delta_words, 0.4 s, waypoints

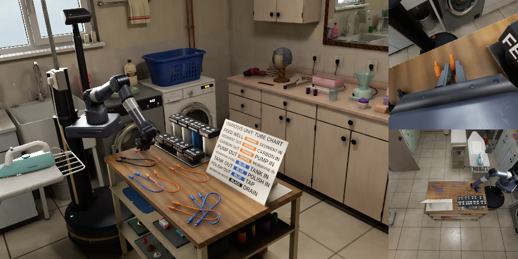R -378 919 2011, -33 71 62, 88 0 47, 13. Base. Camera 935, -2 37 93, 100 6 0

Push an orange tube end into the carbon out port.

R right 1 up 2 away 1 tipaway 0 close 13 B500500500
